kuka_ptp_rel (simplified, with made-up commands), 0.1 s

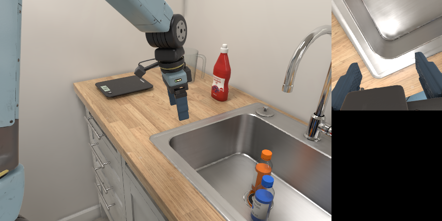R joints -75 10 -5 117 -8 46 47, 362 496 293, 15 9 -98, 47 -88 -1, 84. Camera 498 -198 659, -22 86 -47, 97 25 1

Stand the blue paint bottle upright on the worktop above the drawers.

PTP_REL {A1 2.14, A2 0.03, A3 -0.73, A4 1.04, A5 0.91, A6 -2.70, A7 -5.42}
